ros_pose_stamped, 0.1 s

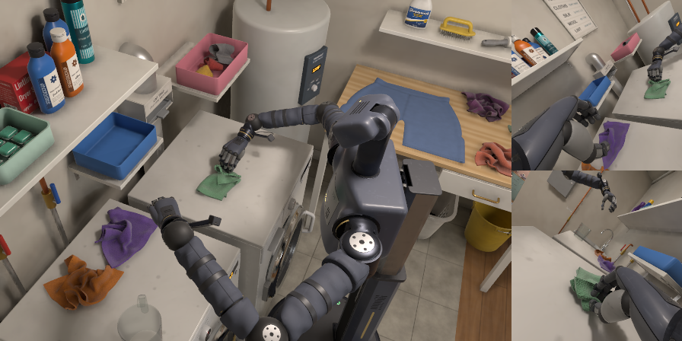R 456 -395 878, 24 44 -86, 41 76 50, 3, tips 16 41 123, 21 59 125, 4 58 124, -13 54 122, -27 57 109. L 582 113 1173, 17 -34 -93, -42 83 -37, 42, tips 15 -18 124, 21 -75 126, 4 -76 126, -13 -76 122, -28 -78 110. Base. Camera 344 933 2224, 1 -70 -71, -100 -7 6
right_pose: {position: {x: 0.4563, y: -0.3951, z: 0.8780}, orientation: {x: 0.238, y: 0.936, z: 0.252, w: 0.064}}
right_gripper: {position: 0.0027}
right_thumb: {thumb_x: 0.0158, thumb_y: 0.0408, thumb_z: 0.1229}
right_index: {index_x: 0.0211, index_y: 0.0592, index_z: 0.1248}
right_middle: {middle_x: 0.0040, middle_y: 0.0578, middle_z: 0.1244}
right_ring: {ring_x: -0.0127, ring_y: 0.0544, ring_z: 0.1215}
right_little: {little_x: -0.0271, little_y: 0.0566, little_z: 0.1093}
left_pose: {position: {x: 0.5821, y: 0.1133, z: 1.1730}, orientation: {x: -0.227, y: 0.955, z: -0.186, w: 0.043}}
left_gripper: {position: 0.0420}
left_thumb: {thumb_x: 0.0154, thumb_y: -0.0183, thumb_z: 0.1244}
left_index: {index_x: 0.0212, index_y: -0.0749, index_z: 0.1258}
left_middle: {middle_x: 0.0040, middle_y: -0.0755, middle_z: 0.1255}
left_ring: {ring_x: -0.0129, ring_y: -0.0762, ring_z: 0.1220}
left_little: {little_x: -0.0278, little_y: -0.0781, little_z: 0.1097}
base: {forward: 0.0000, left: 0.0000, turn_left: 0.000}

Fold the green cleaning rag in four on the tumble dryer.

right_pose: {position: {x: 0.4553, y: -0.3962, z: 0.8778}, orientation: {x: 0.238, y: 0.936, z: 0.251, w: 0.064}}
right_gripper: {position: 0.0000}
right_thumb: {thumb_x: 0.0157, thumb_y: 0.0465, thumb_z: 0.1206}
right_index: {index_x: 0.0207, index_y: 0.0546, index_z: 0.1239}
right_middle: {middle_x: 0.0041, middle_y: 0.0567, middle_z: 0.1238}
right_ring: {ring_x: -0.0127, ring_y: 0.0543, ring_z: 0.1215}
right_little: {little_x: -0.0270, little_y: 0.0566, little_z: 0.1093}
left_pose: {position: {x: 0.5822, y: 0.1130, z: 1.1728}, orientation: {x: -0.227, y: 0.955, z: -0.186, w: 0.043}}
left_gripper: {position: 0.0418}
left_thumb: {thumb_x: 0.0153, thumb_y: -0.0185, thumb_z: 0.1244}
left_index: {index_x: 0.0212, index_y: -0.0748, index_z: 0.1258}
left_middle: {middle_x: 0.0039, middle_y: -0.0755, middle_z: 0.1256}
left_ring: {ring_x: -0.0129, ring_y: -0.0763, ring_z: 0.1220}
left_little: {little_x: -0.0278, little_y: -0.0783, little_z: 0.1096}
